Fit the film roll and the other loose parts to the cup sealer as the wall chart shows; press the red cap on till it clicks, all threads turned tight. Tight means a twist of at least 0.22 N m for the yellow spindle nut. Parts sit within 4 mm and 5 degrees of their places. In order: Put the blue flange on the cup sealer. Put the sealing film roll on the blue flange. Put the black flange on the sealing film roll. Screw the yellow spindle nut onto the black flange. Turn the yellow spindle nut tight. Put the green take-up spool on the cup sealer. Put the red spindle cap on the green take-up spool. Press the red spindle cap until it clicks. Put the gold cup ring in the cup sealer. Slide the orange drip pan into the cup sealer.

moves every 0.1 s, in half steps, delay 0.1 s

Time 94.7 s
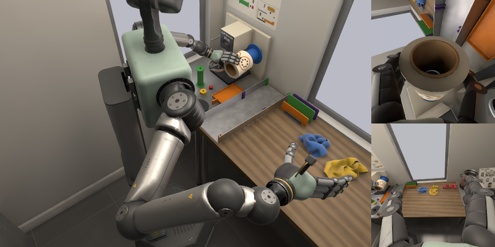C548 R577660354575529560562503421126t500425645i523574647m500574647r477574647e461681329 L560776610588540474473587542112t500566646i523434648m500437648r477439648e438709593

L551496535
L556496540
L555496536
L547496532
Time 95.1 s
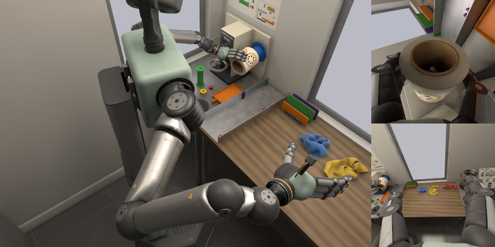C548 R577660354575529560562503421126t500425645i523574647m500574647r477574647e461681329 L570776617588540474473586542112t500566646i523434648m500437647r477438648e449711593

L547494532t500469503i500514504m500516503r500515502
L539498520
hold
hold
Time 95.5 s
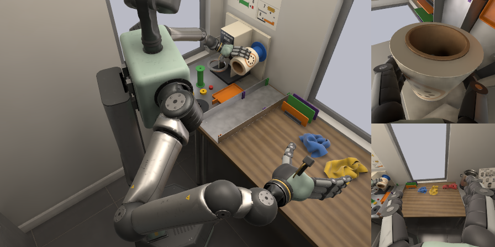C548 R576660353575528560562503421126t500425645i523574647m500574647r477574647e461681329 L574776622588541474472586542112t500566646i523435649m500436647r477438647e461710593

hold
L504496499508500506500
L495494498517502513500
L494494496521502518500
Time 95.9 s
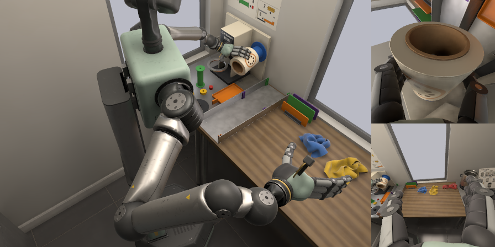C548 R577660354575529560562503421126t500425645i523574647m500574647r477574647e461681329 L574775622585546476469582548112t500566646i523436649m500437648r477438648e458709595

L494492494523502517500
L491492493521502518500
L490492491521502518500
L490492491522502520500
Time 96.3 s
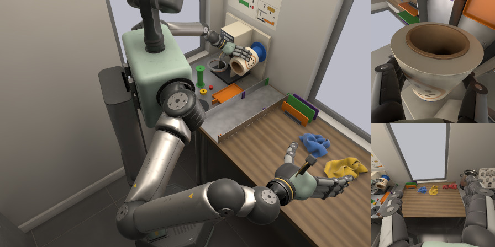C548 R577660354575529560562503421126t500425645i523574647m500574647r477574647e461681329 L573775621578561484459568561112t500566646i523436649m500437648r477438648e455704598

L493490492521502518500
L496490495519502519500
L499490496520502521500
L499488498520502521500
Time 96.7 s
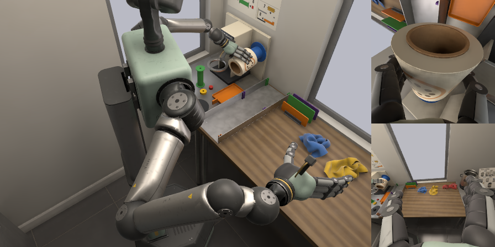C548 R577660354575529560562503421126t500425645i523574647m500574647r477574647e461681329 L572775621569572493452553570111t500566646i523436649m500437648r477438648e455701599

L501488496519502519500
L501490496517502519500
L501490496518502521500
L501490496520502521500
